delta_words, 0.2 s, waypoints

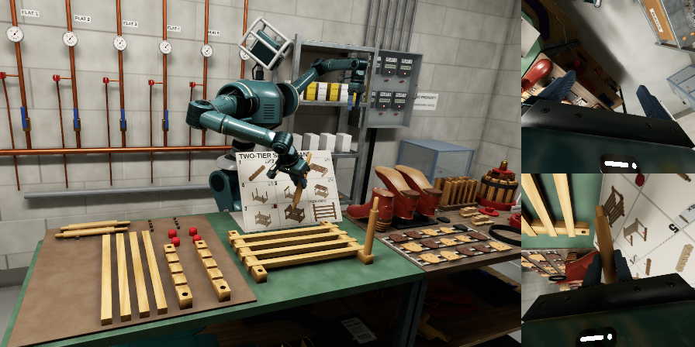R 172 397 1241, 41 79 45, -72 -1 69, 24. L 480 161 1827, 0 100 0, 52 0 85, 110. Base. Camera 578, 2 28 96, 100 -7 0

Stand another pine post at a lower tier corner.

R right 57 down 9 away 4 tipaway 6 ccw 3 tipright 6 close 24 L down 1 B500500500
